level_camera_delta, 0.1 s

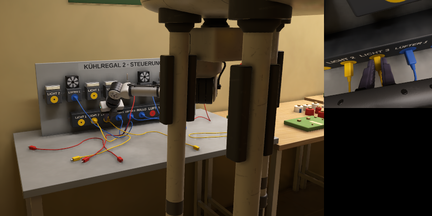R -279 434 1571, -30 75 59, 89 0 46, 14. Base. Camera 508, 0 24 97, 100 0 0

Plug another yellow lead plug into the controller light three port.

R502499499500500499514 B500500500
